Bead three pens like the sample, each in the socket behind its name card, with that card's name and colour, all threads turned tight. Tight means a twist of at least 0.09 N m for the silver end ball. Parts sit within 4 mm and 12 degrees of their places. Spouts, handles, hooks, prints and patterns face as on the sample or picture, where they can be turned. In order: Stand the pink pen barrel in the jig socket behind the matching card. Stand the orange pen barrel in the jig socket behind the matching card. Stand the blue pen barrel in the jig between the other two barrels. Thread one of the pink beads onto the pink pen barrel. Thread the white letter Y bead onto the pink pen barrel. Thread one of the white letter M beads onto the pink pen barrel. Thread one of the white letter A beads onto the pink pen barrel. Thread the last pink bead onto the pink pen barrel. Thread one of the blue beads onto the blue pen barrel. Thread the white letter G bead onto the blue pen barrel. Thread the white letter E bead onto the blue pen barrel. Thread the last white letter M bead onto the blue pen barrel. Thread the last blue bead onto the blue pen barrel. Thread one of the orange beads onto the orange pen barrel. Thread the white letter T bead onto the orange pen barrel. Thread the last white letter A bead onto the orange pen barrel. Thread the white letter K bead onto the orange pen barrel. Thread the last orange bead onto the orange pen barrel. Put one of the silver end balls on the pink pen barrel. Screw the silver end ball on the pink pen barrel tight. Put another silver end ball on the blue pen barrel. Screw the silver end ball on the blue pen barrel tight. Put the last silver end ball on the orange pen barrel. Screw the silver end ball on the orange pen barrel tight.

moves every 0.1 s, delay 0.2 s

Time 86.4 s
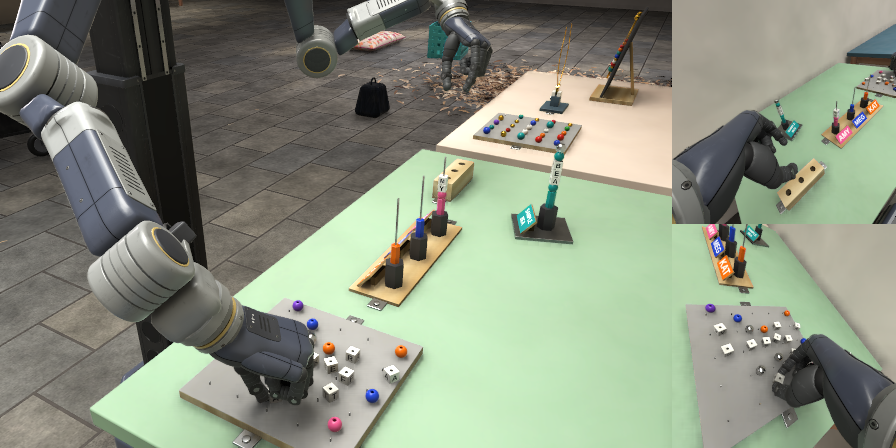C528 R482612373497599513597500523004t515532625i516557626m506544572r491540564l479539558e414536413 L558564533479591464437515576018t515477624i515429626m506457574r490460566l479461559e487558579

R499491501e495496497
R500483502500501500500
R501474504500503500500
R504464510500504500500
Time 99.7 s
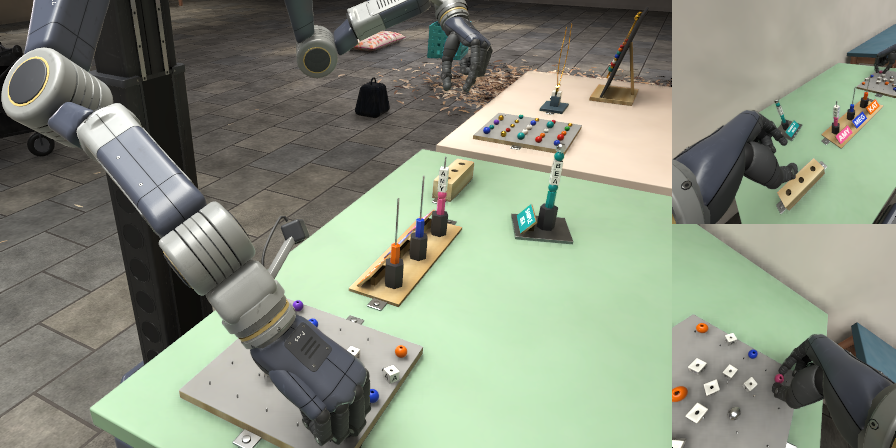C528 R498612362507599512587500450006t515531624i516560626m506544574r491540566l479539559e416540417 L558564533479591464437515576018t515477624i515429626m506457574r490460566l479461559e487558579

Rt500500499m500500499r499500499
Ri500499499l500500499
Rt500503499i500498499m500500498
Rt500503500
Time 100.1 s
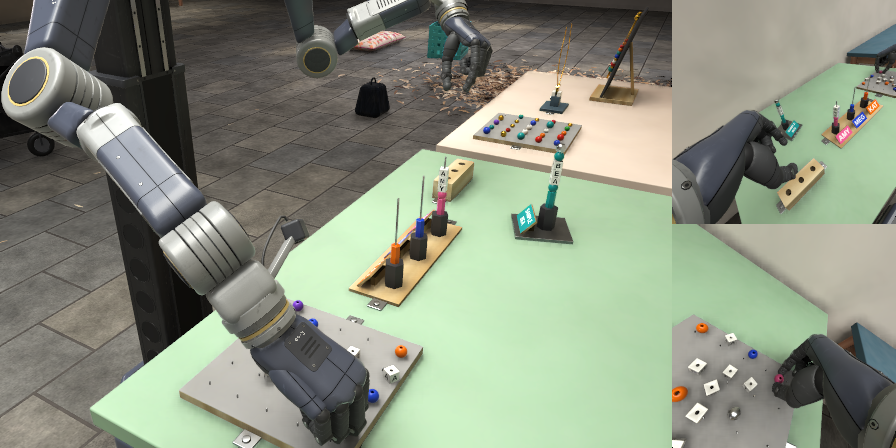C528 R498612362507599512587500450005t515531624i516559626m506544574r490540565l479539559e416540417 L558564533479591464437515576018t515477624i515429626m506457574r490460566l479461559e487558579

Rr500501499
hold
R499495501
R499491501
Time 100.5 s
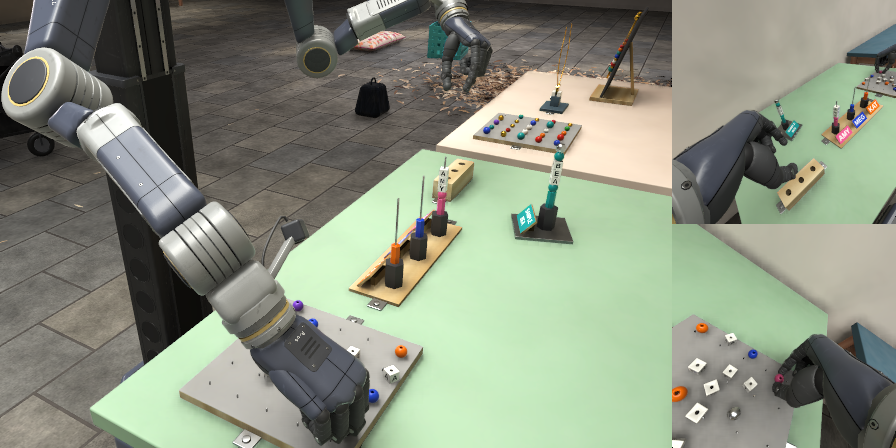C528 R498612362507599512587500450004t515532624i516558625m506544573r490540565l478539558e416540417 L558564533479591464437515576018t515477624i515429626m506457574r490460566l479461559e487558579

R500483502
R501475505e489495495
R504465513
R507459521
